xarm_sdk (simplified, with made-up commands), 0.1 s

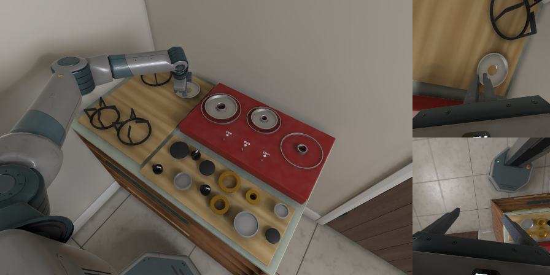R 360 -356 297, -1 0 -100, 0 100 0, 128. L 674 597 63, 23 23 -95, 67 67 32, 12. Base. Camera 256 -64 827, 36 43 -83, 77 -64 0
right.set_servo_cartesian([360.4, -355.8, 296.6, -179.9, -0.3, -179.9])
right.set_gripper_position(850)
left.set_servo_cartesian([674.2, 597.1, 63.4, 161.0, 0.0, 135.3])
left.set_gripper_position(80)
base.move(0.0, 0.0, 0.0)

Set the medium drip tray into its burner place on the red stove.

left.set_servo_cartesian([672.9, 595.5, 61.3, 161.1, 0.0, 135.3])
